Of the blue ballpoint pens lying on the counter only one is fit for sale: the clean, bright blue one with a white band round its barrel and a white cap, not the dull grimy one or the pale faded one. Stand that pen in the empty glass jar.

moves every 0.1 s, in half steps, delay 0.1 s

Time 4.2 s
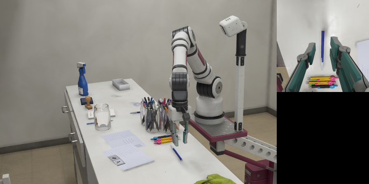C518 R532662593500600500403500477030e547572674

R504558494e486522480
R503570496498504501500e487524477
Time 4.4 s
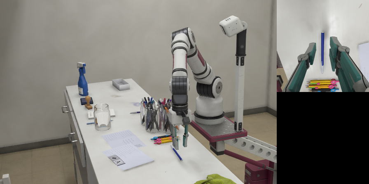C518 R533671592500600500402500479022e546574672

R503560501e500516478
R503542501e507510483
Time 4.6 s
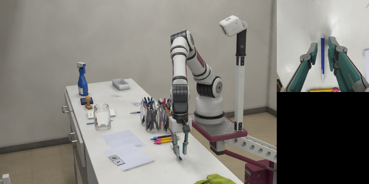C518 R533676592500600500402500480022e545576670

R501522502
R500510504500500500500
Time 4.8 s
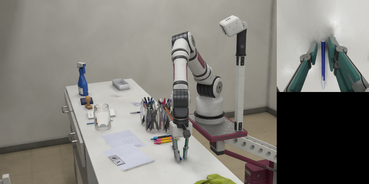C518 R533679591500600500402500480022e546577668

hold
R499504503501500502478
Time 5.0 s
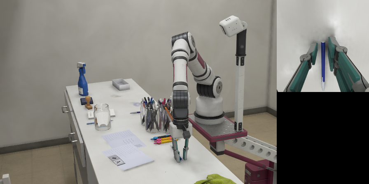C518 R533679591500600499402500480022e546577668

hold
hold
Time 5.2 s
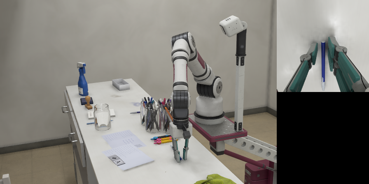C518 R533679591500600500402500480008e546577668

R499500503500500500500
hold
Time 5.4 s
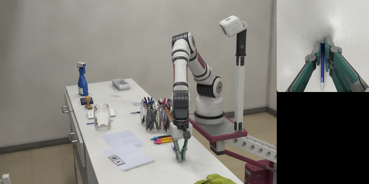C518 R533679591500600500402500480007e546577668

hold
R500484504
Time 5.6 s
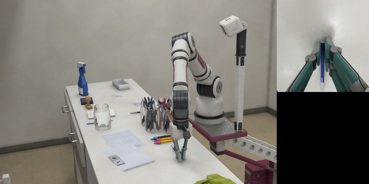C518 R533679591500600500402500480007e546577668

R498464505
R496438506
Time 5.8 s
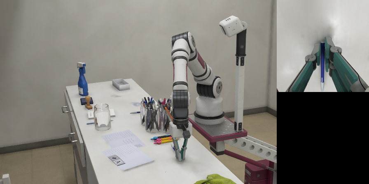C518 R533676592500600500402500480007e546576669

R492420511
R483406519496502500500
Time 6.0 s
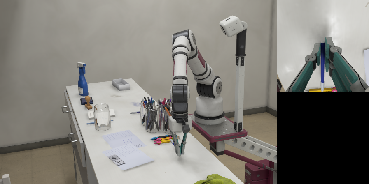C518 R532668593500600499402499480007e548573672

R475398526490506498500
R465396534485508496500
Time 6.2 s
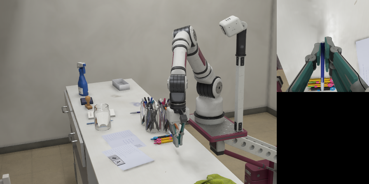C518 R529658595500600496402499482007e549568678

R458402542483510497500e504458573
R450410548480510496500
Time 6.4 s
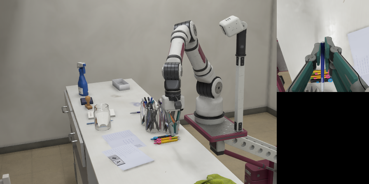C518 R524647599501599489401499485007e550563687

R445418553480510496500
R441424557479512497500
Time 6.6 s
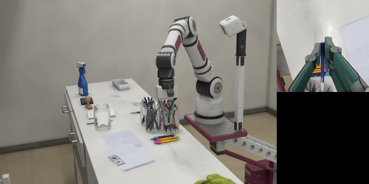C518 R518638605501598481401499489007e551559695

R438430561477512498500
R434434565477512498500
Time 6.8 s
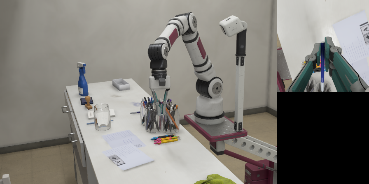C518 R511631611501596473400499494007e554556703

R430442567477512498500
R428448568476512500500
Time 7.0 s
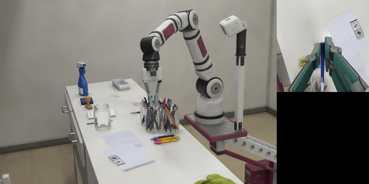C518 R503625618500593464400500498007e556554709

R427452570476512500500
R427456570474512501500
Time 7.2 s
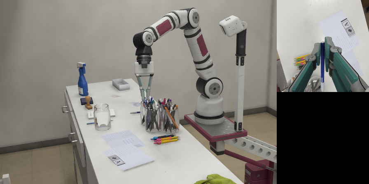C518 R495620626498590456400499503007e558552714

R425462569474514501500
R424466572474514501500
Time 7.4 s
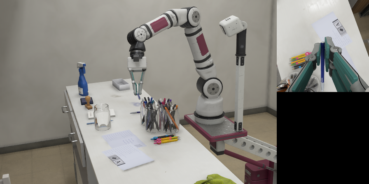C518 R485615635495584445400500509007e559551718

R422470573475512503500
R420476574475512503500
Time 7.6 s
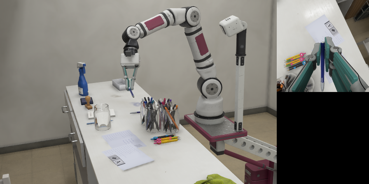C518 R478612641492579440401500513007e558551721

R420480574475514503500
R423486575476514505500e473508537
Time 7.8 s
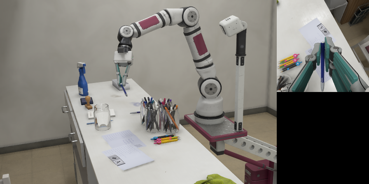C518 R469611649488573433402500518007e556552724

R423490575474514506500
R421496576474514506500
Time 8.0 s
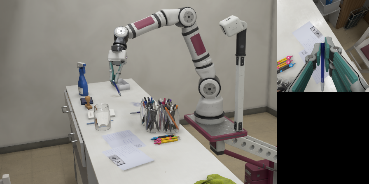C518 R460610657483566427403500523007e553553729

R422502573475512508500
R431510564477512509500
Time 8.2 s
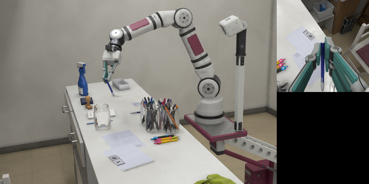C518 R451610665478559422404500527007e548555733

R444514554481510507500
R459514540488506503500
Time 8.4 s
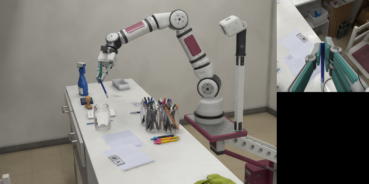C518 R445612671474552419405500531007e544557737

R473512526495504503500
R486506513
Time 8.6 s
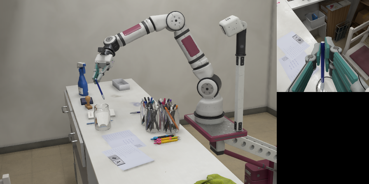C518 R441614674472550418405500532007e541559739

hold
hold
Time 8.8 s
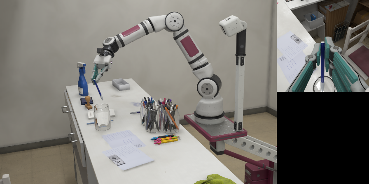C518 R440614675472550418405499532007e541559739

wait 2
R504496500
R506494499
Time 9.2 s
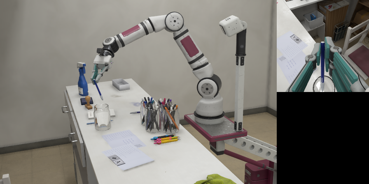C518 R440614675472550418405499533007e541559739

R504492500
hold
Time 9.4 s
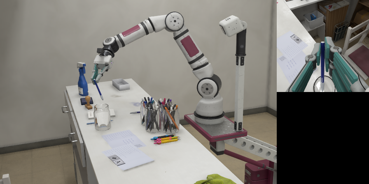C518 R441614675472550418405499532007e542559739

hold
hold
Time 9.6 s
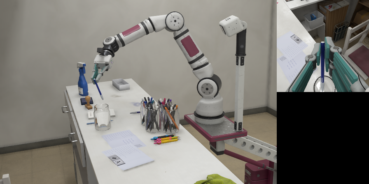C518 R441614675472550418405499532007e542559739

R501512511492500502500
R500530522485500505500
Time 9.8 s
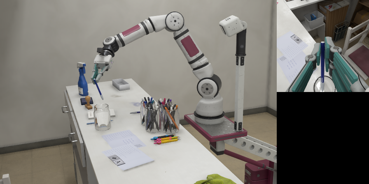C518 R440616676471547416405500533007e541559740

R501548526480500505500
R509558524480500505500
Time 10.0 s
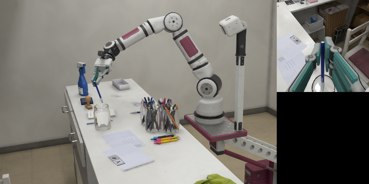C518 R440620678470542414405500532007e539561744

R512566525481500507500
R511566523481498507500
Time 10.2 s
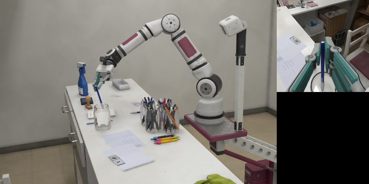C518 R442629682469533411405500533007e536564749

R510568522482498504500
R510566520487500504500e465546552
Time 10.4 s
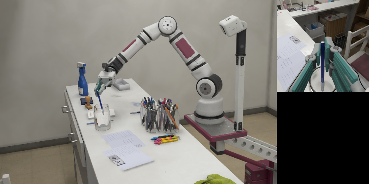C518 R442636684469528409405500532007e532569754

R508552512493500503500e473536537
R504540505
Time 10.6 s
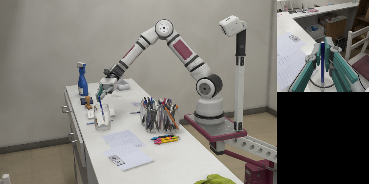C518 R443642685469524408405500532007e529573759

R504526500
R503518501
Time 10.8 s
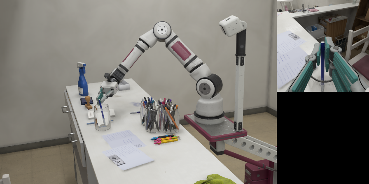C518 R443646685469524408405500532007e527575760

hold
hold
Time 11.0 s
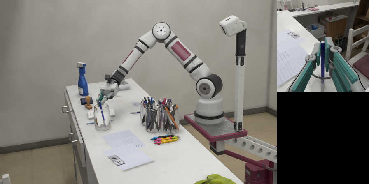C518 R443647686469524408405500532007e527576760

hold
R502496499500500500514
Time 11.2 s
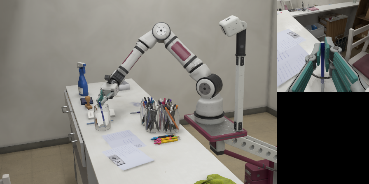C518 R443647686469524408405500532007e527575760

hold
hold
